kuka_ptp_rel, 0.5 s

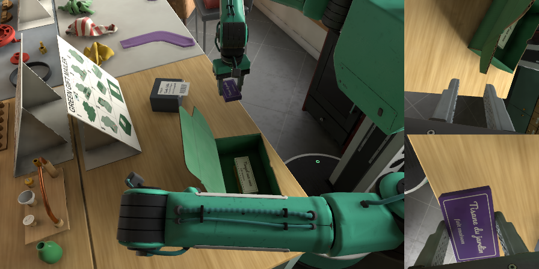R joints 98 58 -99 127 92 -87 -16, 456 -244 142, 0 -1 -100, 100 -10 0, 56. L joints 98 19 -97 41 123 -110 -51, 717 193 236, -43 -25 -87, -87 -15 48, 32. Torso joints 590. Base. Camera 774 434 798, -19 -61 -77, -94 33 -3

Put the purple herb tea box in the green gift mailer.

R: PTP_REL {A1 -1.99, A2 -24.05, A3 1.37, A4 -8.73, A5 0.14, A6 1.74, A7 18.88}
R: GRIP(50.4)
L: PTP_REL {A1 0.02, A2 0.13, A3 0.02, A4 0.35, A5 0.01, A6 0.13, A7 0.18}
